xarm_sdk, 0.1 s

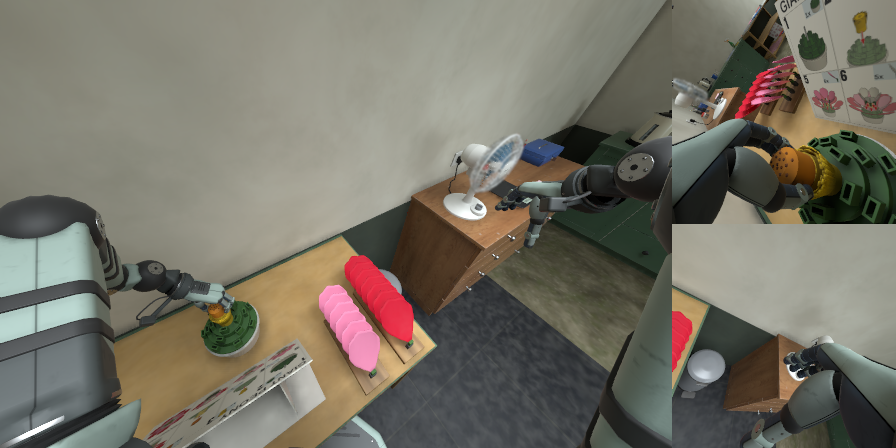R 455 -330 520, 0 0 -100, 100 0 0, 81, tips 13 -10 103, 18 89 104, 3 90 105, -11 90 102. L 403 343 205, 0 0 -100, -18 98 0, 32, tips 12 -12 104, 20 -57 105, 5 -56 104, -8 -36 47. Base. Camera 136 4 825, 71 2 -71, 3 -100 0
right.set_servo_cartesian([455.1, -330.2, 520.0, -179.8, 0.1, 90.0])
right.set_gripper_position(850)
right.move_thumb(12.5, -10.3, 103.3)
right.move_index(17.8, 89.0, 104.3)
right.move_middle(3.3, 89.6, 105.3)
right.move_ring(-10.6, 89.9, 102.2)
left.set_servo_cartesian([403.2, 342.9, 205.4, 180.0, 0.0, -169.4])
left.set_gripper_position(339)
left.move_thumb(12.1, -12.0, 104.5)
left.move_index(19.8, -57.1, 104.8)
left.move_middle(5.1, -56.3, 104.2)
left.move_ring(-8.3, -35.8, 47.2)
base.move(0.0, 0.0, 0.0)

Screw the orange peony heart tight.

right.set_servo_cartesian([454.0, -330.2, 521.0, -179.9, 0.0, 90.0])
left.set_servo_cartesian([400.4, 343.8, 204.4, 179.7, -0.4, -169.2])
left.set_gripper_position(372)
left.move_thumb(12.1, -11.0, 103.5)
left.move_index(19.8, -61.1, 104.8)
left.move_middle(5.1, -60.3, 104.2)
left.move_ring(-8.2, -35.1, 47.8)
base.move(-0.1, 0.1, 0.0)
